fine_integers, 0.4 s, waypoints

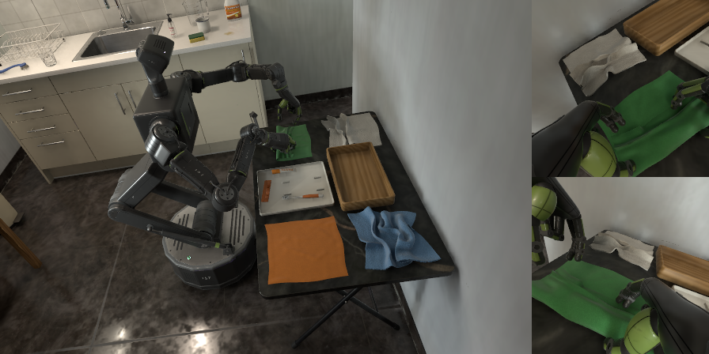R 473 -22 18, 5 38 -92, 100 4 7, 56, tips 15 11 124, 24 82 125, 6 82 125, -10 40 66, -21 39 59. L 505 122 68, -35 -23 -91, -94 12 33, 53, tips 14 -13 124, 25 -83 127, 5 -80 126, -10 -41 64, -22 -40 58. Base. Camera 547 -1335 1029, -10 74 -66, 99 0 -15
47339,-2173,1801,-19728,-20882,-4723,5574,1522,1148,12443,2371,8236,12546,608,8208,12522,-966,4038,6569,-2101,3926,5944,50481,12156,6837,18358,-19957,-972,5320,1415,-1306,12355,2481,-8290,12654,513,-7960,12596,-975,-4107,6428,-2190,-3980,5845,0,0,0

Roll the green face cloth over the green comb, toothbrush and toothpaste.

47339,-2170,1789,-19733,-20880,-4721,5558,1522,1162,12402,2400,8231,12506,602,8229,12474,-970,4051,6561,-2076,3917,5949,45158,10826,6990,19461,-19971,3251,6310,1486,-794,12416,2341,-8543,12521,618,-8509,12504,-974,-4006,6576,-2077,-3879,5972,-1,13,0
